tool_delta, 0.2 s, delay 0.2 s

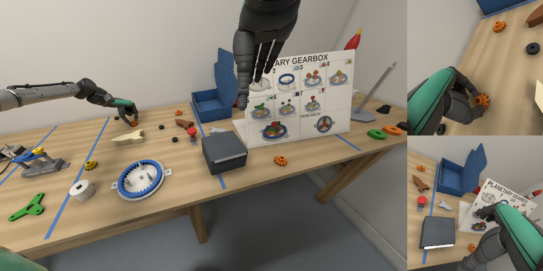R 71 110 258, 0 100 0, 25 0 97, 96, tips 15 -12 123, 21 106 124, 4 106 125, -13 107 122, -28 104 102. L -374 358 552, -2 100 -1, -49 -1 -87, 10, tips 15 -28 124, 15 -63 125, 6 -43 74, -10 -40 66, -22 -39 60. Base. Camera 386, -4 66 75, 100 7 0

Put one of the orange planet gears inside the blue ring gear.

R500500500 L500500500500500500490t501493498i501507498m500500500r500499500l501500499 B500500500
